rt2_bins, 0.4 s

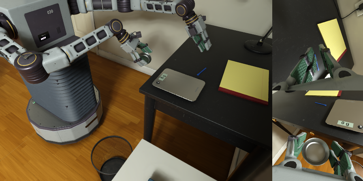R 652 178 804, 59 37 -71, 21 -93 -31, 77. L 905 376 860, 62 9 -78, 79 -8 61, 20. Camera 1074 -563 1335, -40 62 -67, 84 55 1

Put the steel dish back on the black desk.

0 165 176 140 103 90 161 101 128 128 128 128 128 128 209
